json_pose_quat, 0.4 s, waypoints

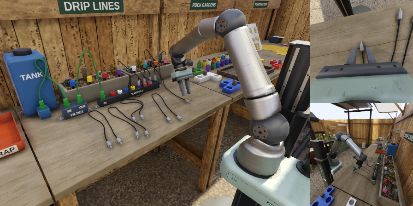R -48 -439 51, 5 45 -89, 99 -12 0, 29. Camera 695 148 495, -58 -66 -48, -75 66 2
{"arm": {"position": [-0.048, -0.439, 0.051], "rotation": [0.158, -0.727, -0.645, -0.175], "gripper": 0.029}}

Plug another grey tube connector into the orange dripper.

{"arm": {"position": [-0.047, -0.428, 0.015], "rotation": [0.203, -0.712, -0.632, -0.228]}}
